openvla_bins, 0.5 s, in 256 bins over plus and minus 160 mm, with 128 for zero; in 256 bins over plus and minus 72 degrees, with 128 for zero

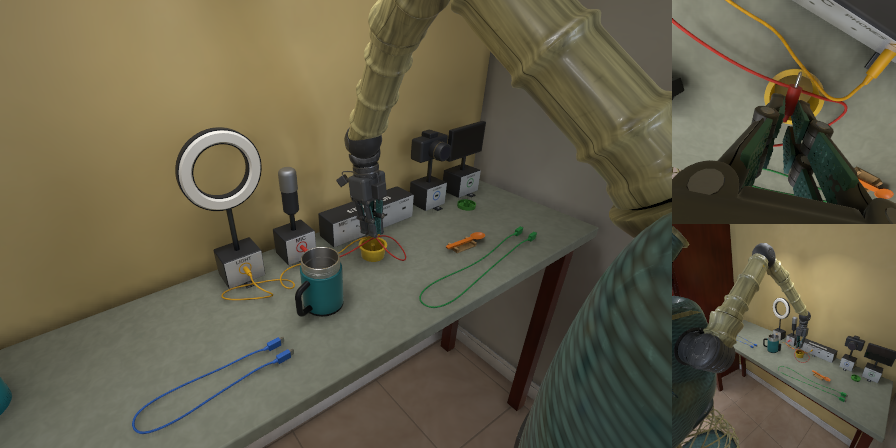R 93 9 1018, 13 90 42, 74 -37 56, 11. Base. Camera 624, -4 -86 -51

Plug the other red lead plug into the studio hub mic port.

109 144 156 128 140 135 0 128 128 128
